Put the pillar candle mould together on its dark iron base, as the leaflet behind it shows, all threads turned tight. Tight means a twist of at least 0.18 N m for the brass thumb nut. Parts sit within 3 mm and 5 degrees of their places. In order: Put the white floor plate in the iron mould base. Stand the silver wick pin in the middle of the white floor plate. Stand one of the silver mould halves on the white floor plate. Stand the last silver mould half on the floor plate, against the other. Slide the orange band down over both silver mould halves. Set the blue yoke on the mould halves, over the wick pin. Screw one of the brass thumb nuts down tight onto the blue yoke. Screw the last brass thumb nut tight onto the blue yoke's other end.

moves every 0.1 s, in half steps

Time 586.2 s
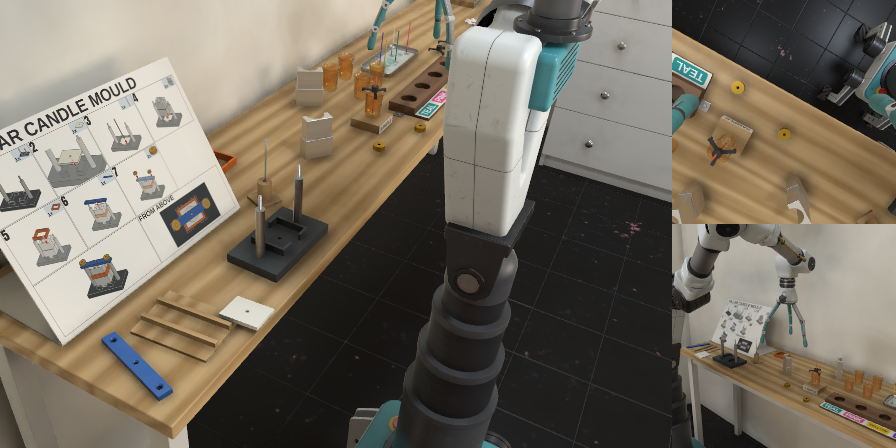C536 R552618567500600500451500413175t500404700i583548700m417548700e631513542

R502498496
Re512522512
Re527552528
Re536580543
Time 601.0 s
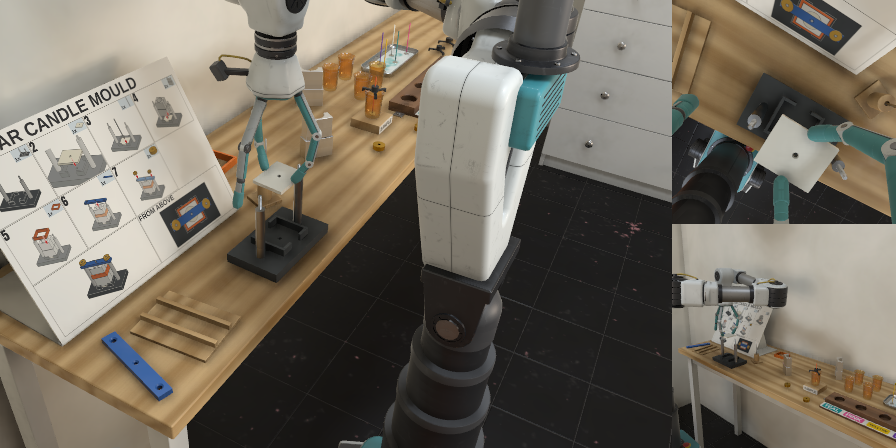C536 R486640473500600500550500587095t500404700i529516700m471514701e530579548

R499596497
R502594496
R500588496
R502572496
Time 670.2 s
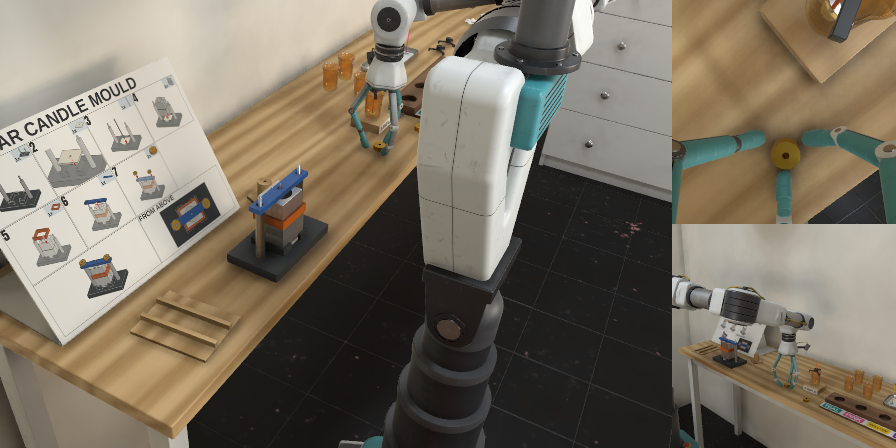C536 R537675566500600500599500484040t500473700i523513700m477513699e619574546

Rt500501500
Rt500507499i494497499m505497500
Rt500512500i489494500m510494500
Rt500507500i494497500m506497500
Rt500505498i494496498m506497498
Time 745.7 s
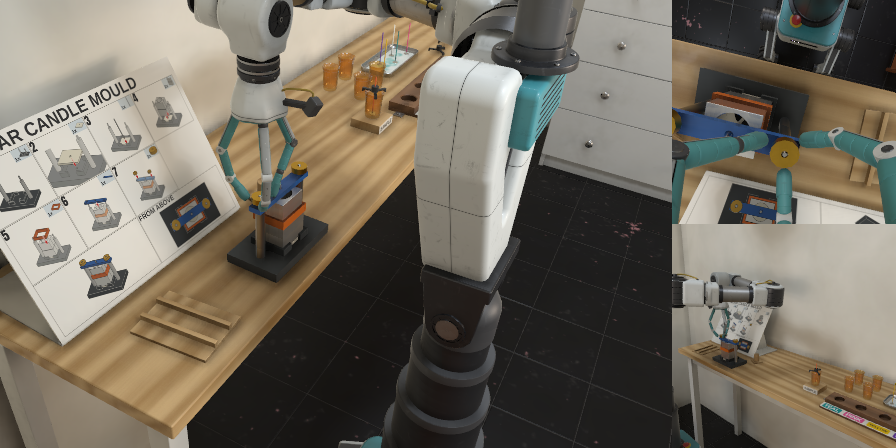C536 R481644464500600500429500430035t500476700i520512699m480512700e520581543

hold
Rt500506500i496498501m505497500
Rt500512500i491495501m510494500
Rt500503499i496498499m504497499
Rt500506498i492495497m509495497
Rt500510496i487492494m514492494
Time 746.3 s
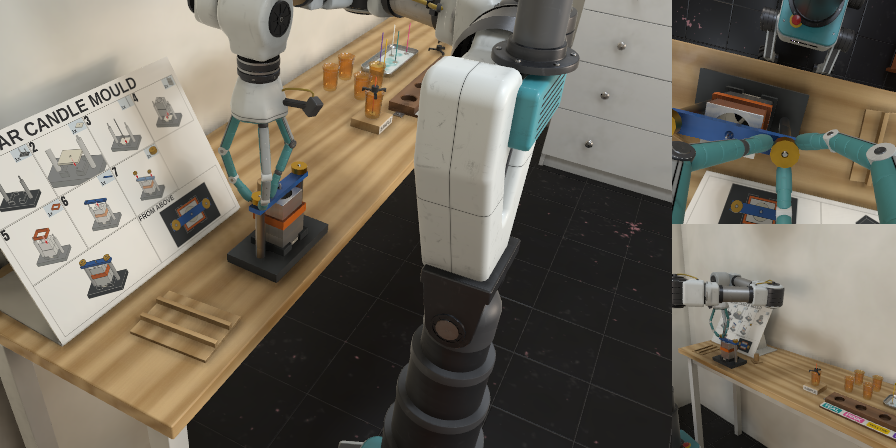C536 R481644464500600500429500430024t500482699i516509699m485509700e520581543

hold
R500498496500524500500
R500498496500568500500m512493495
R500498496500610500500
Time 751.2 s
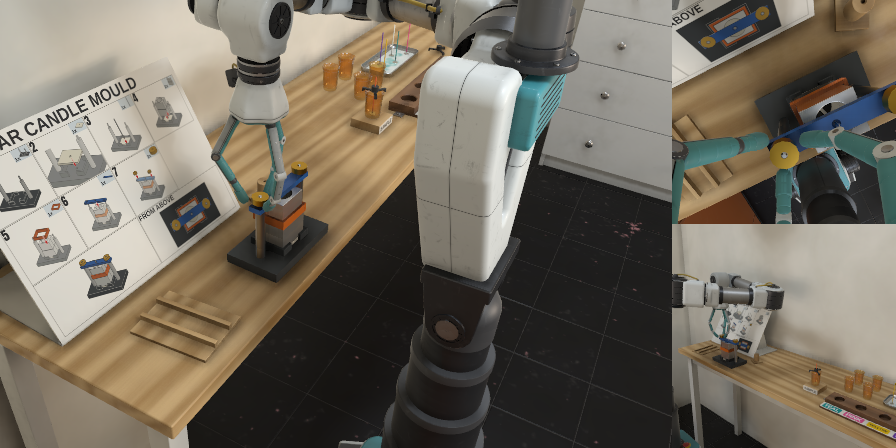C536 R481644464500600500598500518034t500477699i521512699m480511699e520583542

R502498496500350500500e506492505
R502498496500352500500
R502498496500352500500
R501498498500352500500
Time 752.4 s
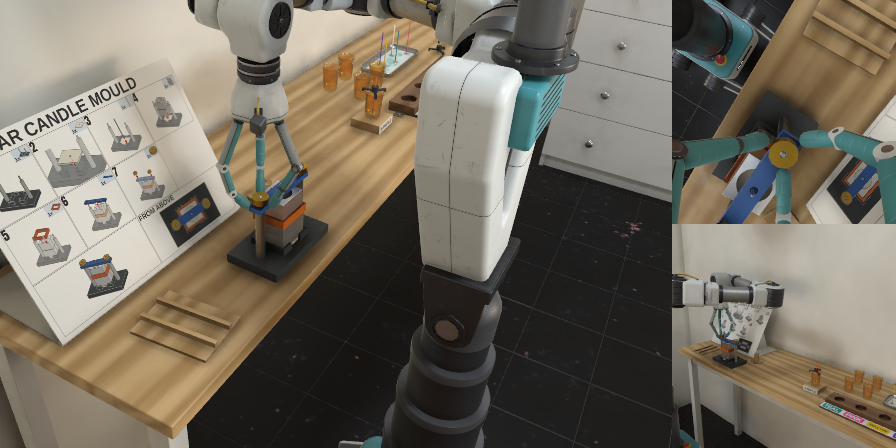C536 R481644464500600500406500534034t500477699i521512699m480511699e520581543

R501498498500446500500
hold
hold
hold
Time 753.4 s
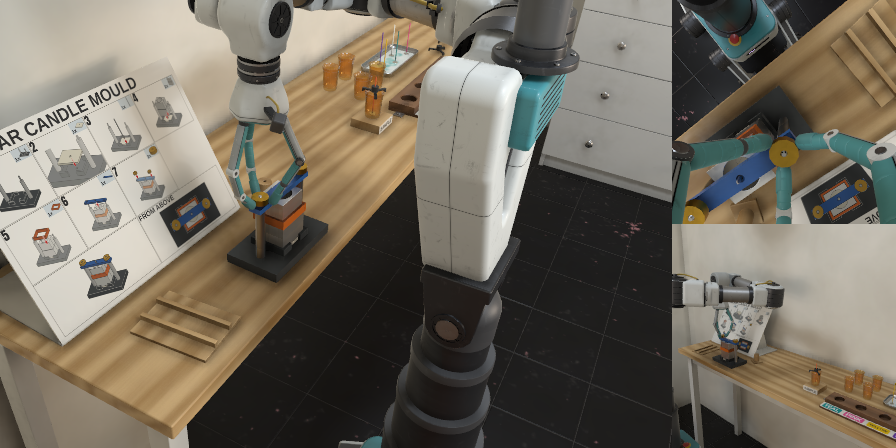C536 R481644464500600500401500511026t500480700i517510700m484509700e520581543

Rt500515495i482489493m519489493
R502498496500524500500i483490493m518490493
R502498496500568500500t500512496
R500498496500608500500
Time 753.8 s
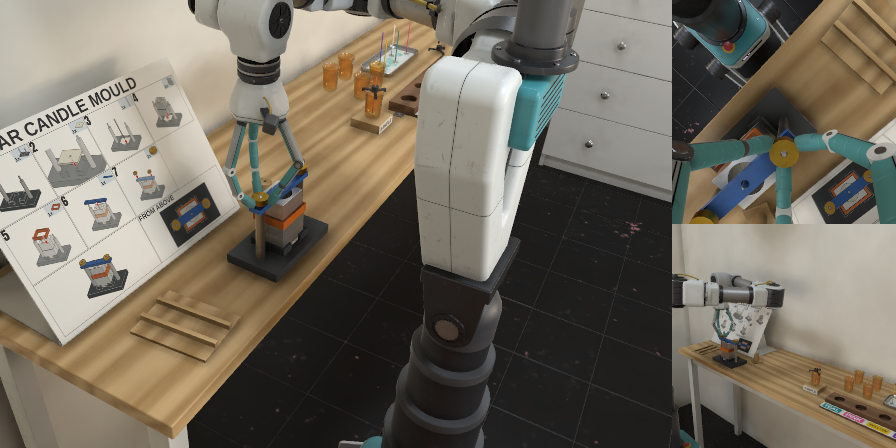C536 R481644464500600500405500532021t500483698i515508698m486508698e520581543

R500496496500630500500
R500496496500636500500e505498502
R500498496500638500500
R500498496500638500500
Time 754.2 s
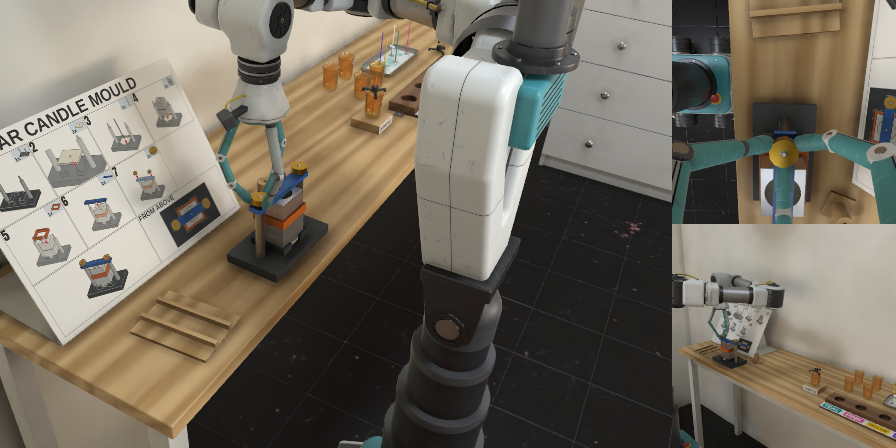C536 R481644464500600500456500590021t500483698i515508698m486508698e520582543

R500498496500640500500
R499498497500640500500
R499498497500640500500
R499498497500638500500e505500502
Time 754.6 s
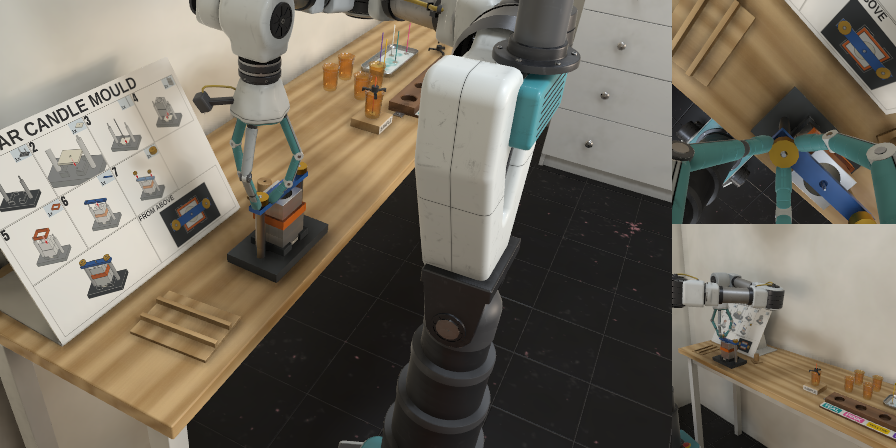C536 R481644464500600499535501594021t500483698i515509698m486508698e520583543

R499498497500638500500
R499496497502638501500
R499498497501640498500
R499498497501632498500
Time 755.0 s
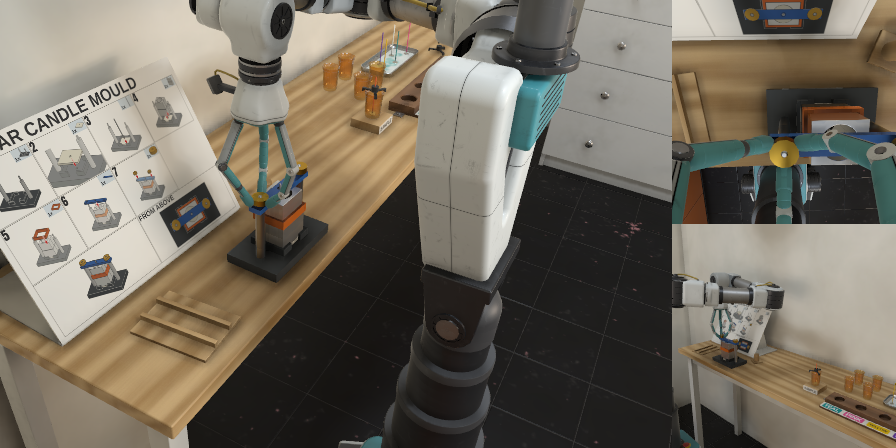C536 R481644464500600500592500540021t500483698i515508698m486508698e520583542

R498498499500618500500
R500496500502600501500
R500496500502584501500i482491493
R500498500502570501500
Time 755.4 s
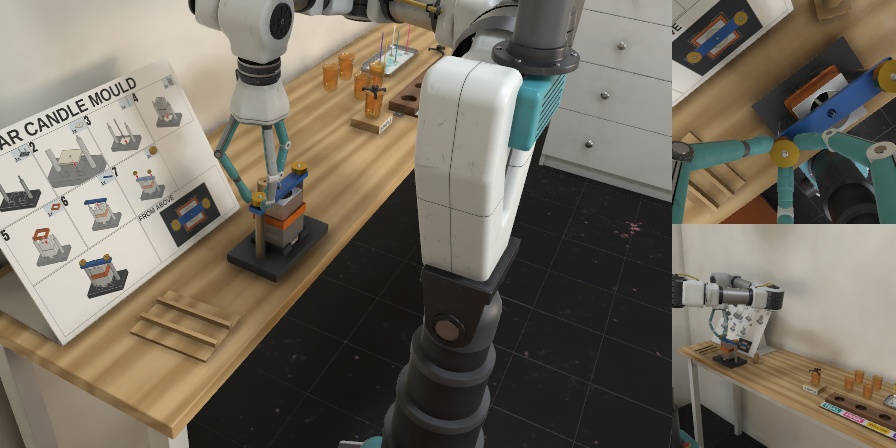C536 R481644464500600500599500483021t500483698i516507699m487510698e520584542

R500498500500560500500i481493493m515489493
R500498500500552500500e506496505
R502498501500546500500m514487494
R502496501502542501500i480494494m513487494
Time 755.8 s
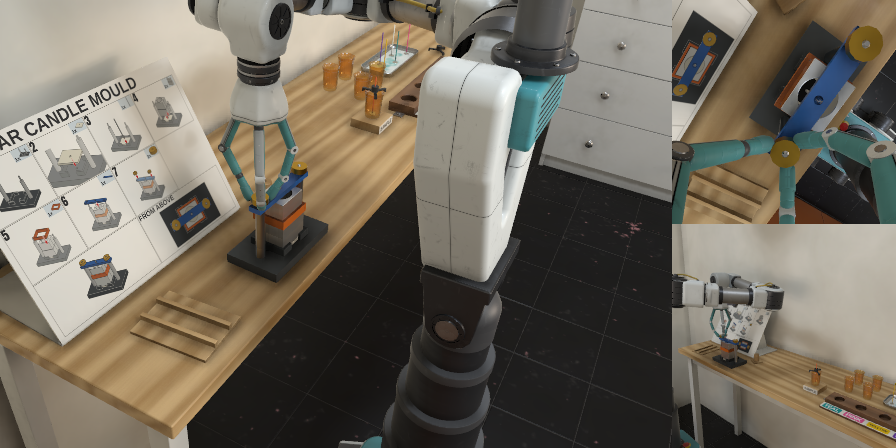C536 R481644464500600500589500454022t500483698i517507698m488511698e520584542

R503496499500540500500i478495493m512485494
R501498498500532500500
Ri480498494m514483493
Ri480500494m513482493
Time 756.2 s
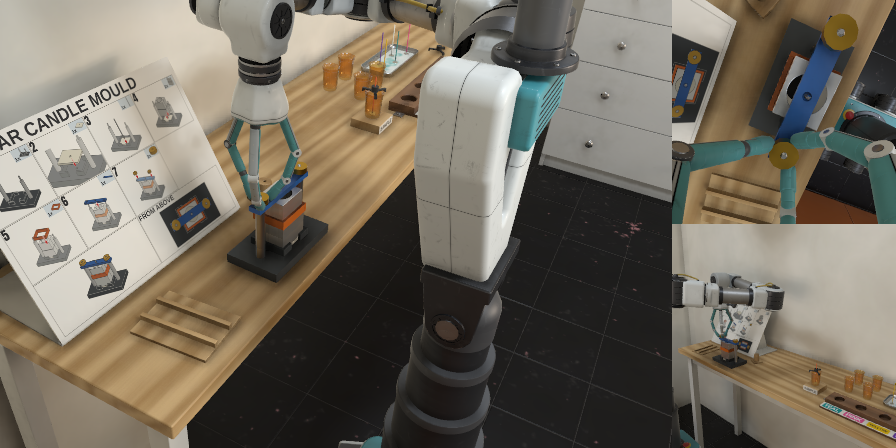C536 R481644464500600500580500440021t500483698i516505698m488512699e520584543

Ri479501494m512481493
hold
Rt500510497i478502494m511479493
hold
Ri478503493m511478492
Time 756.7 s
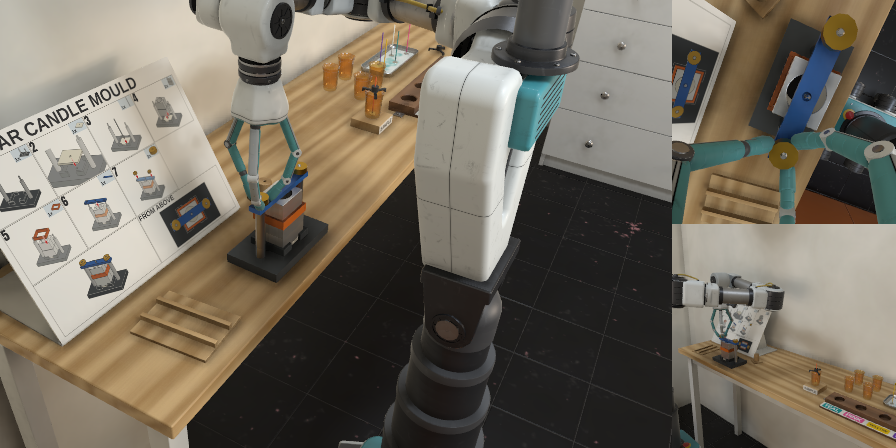C536 R481644464500600500580500440021t500483698i515505698m487511699e520584543

R500498496500504500500
R500498496500514500500
R500496496500524500500
R500496496502532501500
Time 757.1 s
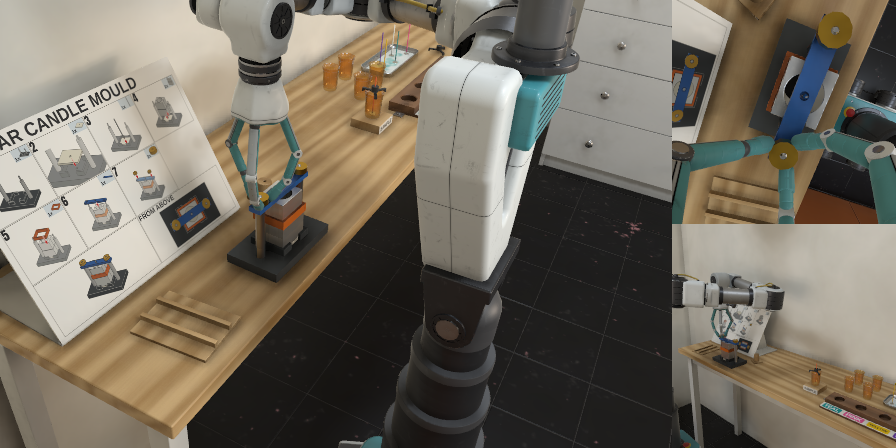C536 R481644464500600500578500438021t500483698i515506698m486511699e520584542

R500498496502536501500
R498498495500538500500
R500498496500536500500
R499498497500526500500
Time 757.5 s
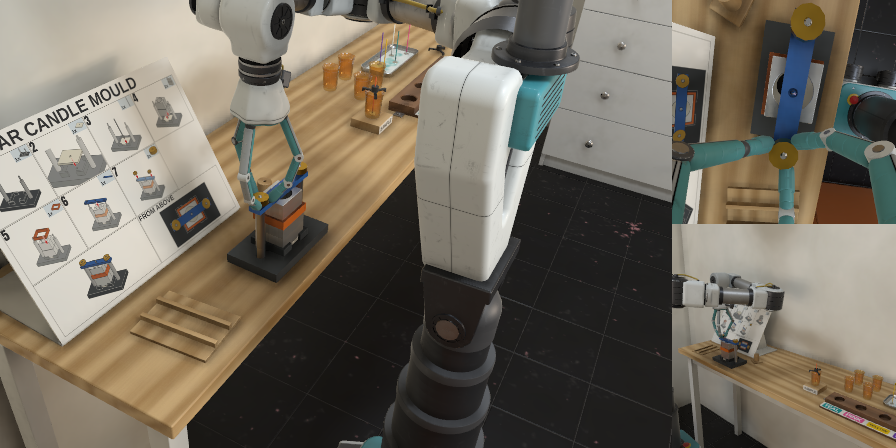C536 R481644464500600500562500422021t500483698i515505698m487511698e520584542

hold
hold
hold
R500496496t501508498i486498496m509484495
R500494496t500503500i494501499m503494499
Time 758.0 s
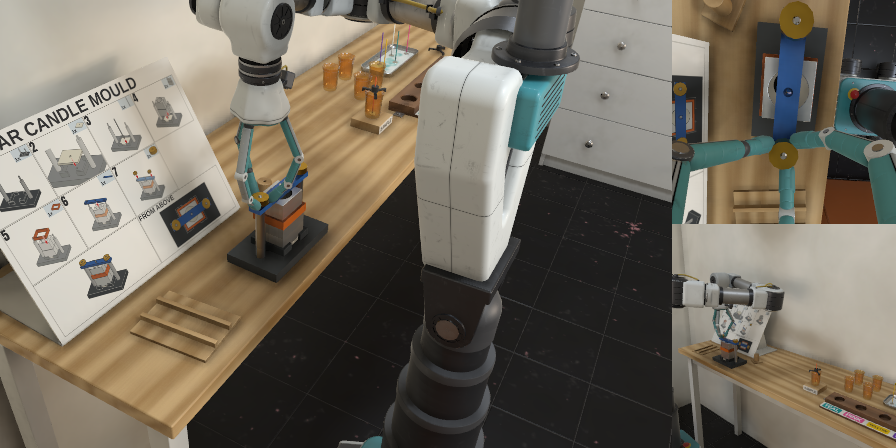C536 R481644464500600500558500419021t500483698i516503698m487511698e520584542

R499486497t500499500i500501500m499500500
R499478497i500502500m499501500
R500460496t500498499i500502499m498501499
R502446496t500497500i501502500m498501500
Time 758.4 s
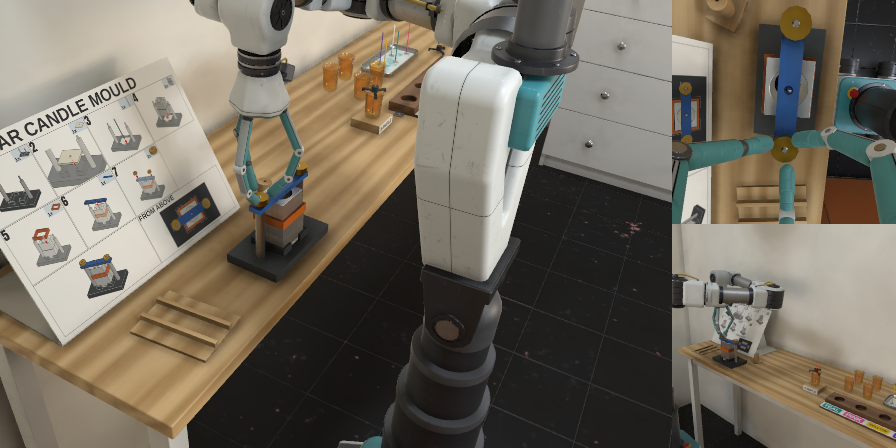C536 R481641464500600500558500418024t500482698i517505698m485512699e519582542

R502432496t500493500i506504500m494503500e504440506
R501424498t500488501i510508501m489504501e505426504
R501424498t500486501i512510501m487505501e506432505
R502430496t500490501m490504501e505450502
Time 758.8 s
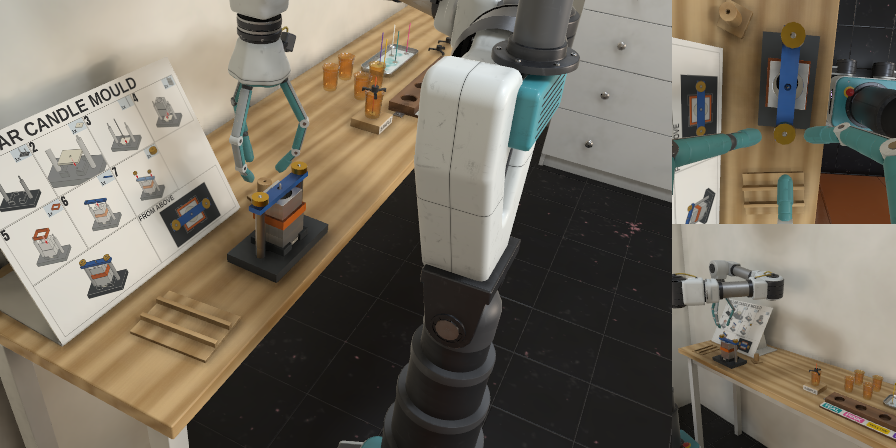C536 R481630464499600500557501418048t500469699i527513699m474516699e519572542

R501444498i505505500e507462503
R501460498e509466504
R502478496m499500500
hold
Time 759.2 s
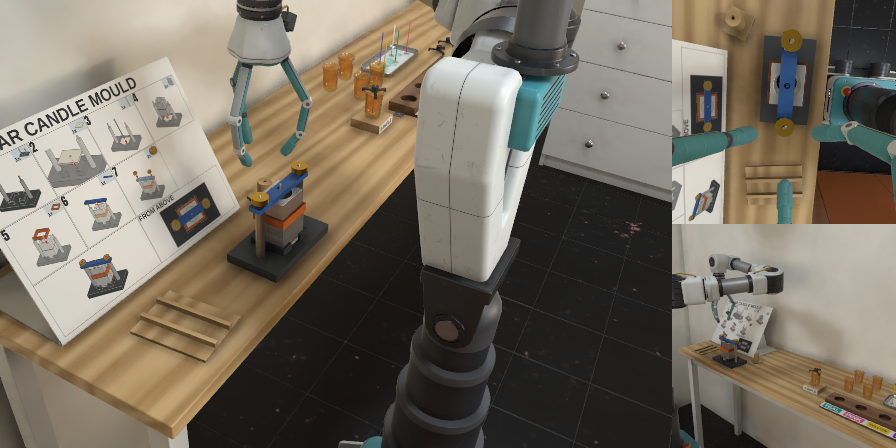C536 R481622464500600500557500418059t500464699i532518699m469518700e519566542

hold
R499498497
hold
hold
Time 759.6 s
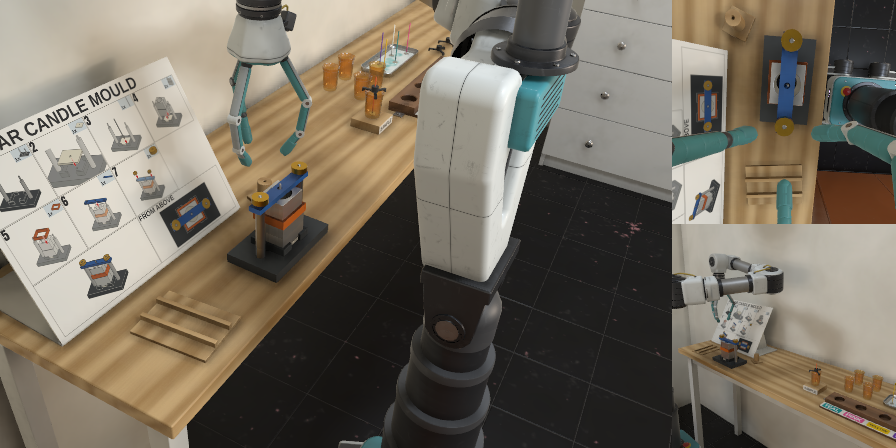C536 R481622464500600500557500418059t500464699i532518699m469518700e519565542

hold
hold
hold
hold
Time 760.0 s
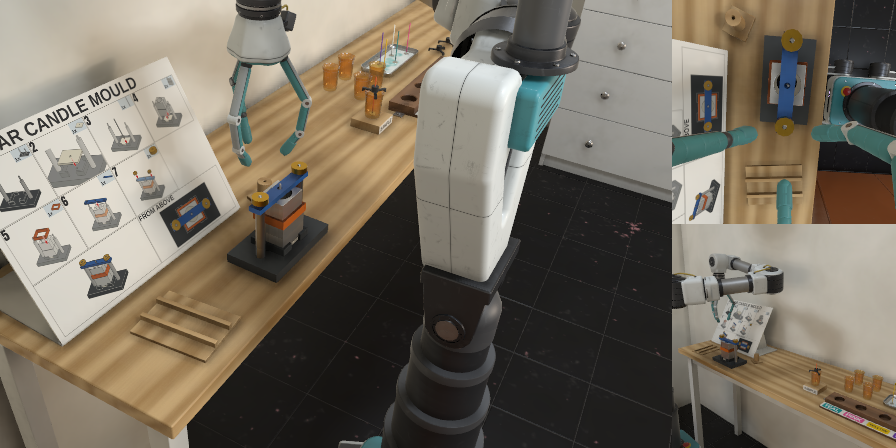C536 R481622464500600500557500418059t500464699i532518699m469518700e519565542

done
